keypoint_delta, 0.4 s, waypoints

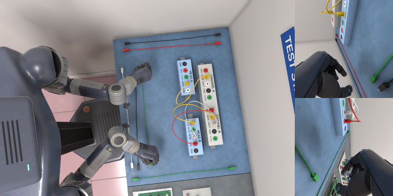R 16 1106 -179, 14 66 -74, 99 -4 15, 11, tips 15 28 124, 15 66 125, 7 43 74, -10 40 66, -22 39 60. L -24 1101 268, -6 68 73, -100 -1 -8, 12, tips 15 -28 124, 15 -66 125, 7 -43 74, -10 -41 66, -22 -40 60. Base. Camera 2012, 0 99 11, 100 0 0

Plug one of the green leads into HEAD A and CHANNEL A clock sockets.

R501584505484479483493481482t501500500i500500500m500500500r500500500l500500500 L496591492490474519499474521t500500500i500500500m500500500r500500500l500500500 B500500500
